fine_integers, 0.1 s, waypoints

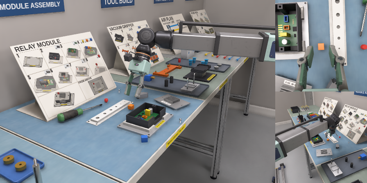R 410 -699 70, 49 0 -87, 0 -100 0, 36. Camera 1189 -180 446, -78 -50 -37, -53 85 -1
41008,-69886,6977,30331,-40,8026,3625

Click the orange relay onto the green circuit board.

41006,-69879,6769,30361,-64,7972,3625
